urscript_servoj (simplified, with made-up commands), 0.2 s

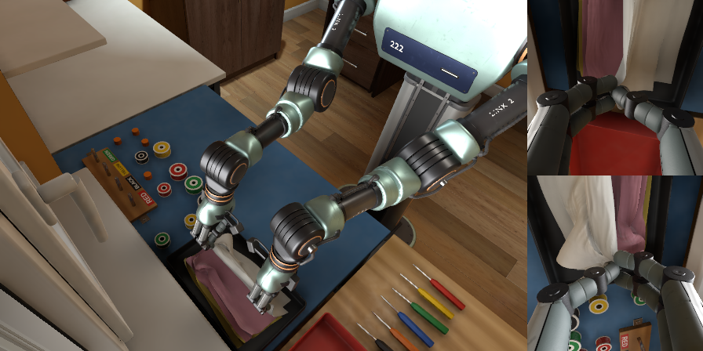R joints 47 -15 49 -12 -84 10, 682 -97 100, 22 0 -98, 98 0 22, 0, tips 0 -4 142, 12 7 145, -12 6 144. L joints 47 -15 48 -12 -84 10, 683 92 101, 22 0 -98, -98 0 -22, 0, tips 0 6 143, 12 -6 144, -12 -7 144. Torso joints 705. Base. Camera 898 258 837, -46 -44 -77, -73 68 5
right: servoj([0.8160, -0.2562, 0.8548, -0.2087, -1.4675, 0.1694])
right: rq_move(255)
right: set_thumb([0.000, -0.004, 0.142])
right: set_index([0.012, 0.007, 0.145])
right: set_middle([-0.012, 0.006, 0.144])
left: servoj([0.8208, -0.2660, 0.8461, -0.2168, -1.4625, 0.1763])
left: rq_move(255)
left: set_thumb([0.000, 0.006, 0.143])
left: set_index([0.012, -0.006, 0.144])
left: set_middle([-0.012, -0.007, 0.144])
set_torso([0.705])
set_base([0.000, 0.000, 0.0000])

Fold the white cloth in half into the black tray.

right: servoj([0.8020, -0.2563, 0.8518, -0.2235, -1.4058, 0.1712])
right: rq_move(254)
right: set_thumb([0.000, 0.018, 0.128])
right: set_index([0.012, -0.012, 0.135])
right: set_middle([-0.012, -0.012, 0.135])
left: servoj([0.8146, -0.2652, 0.8295, -0.2298, -1.4003, 0.1803])
left: set_thumb([0.000, -0.018, 0.127])
left: set_index([0.012, 0.012, 0.135])
left: set_middle([-0.012, 0.011, 0.134])
